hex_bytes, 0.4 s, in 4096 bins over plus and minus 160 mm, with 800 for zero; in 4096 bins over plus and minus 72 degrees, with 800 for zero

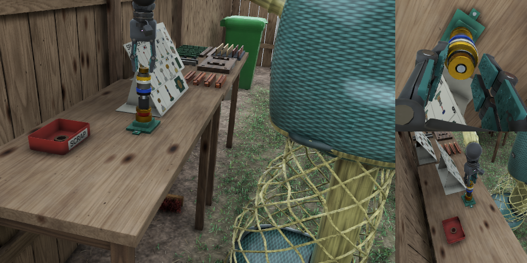R -165 280 1169, 0 100 0, -100 0 -3, 41. Base. Camera 1304, 2 40 92, 100 -6 0

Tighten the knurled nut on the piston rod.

7FB8048007FB804320CCB800800800
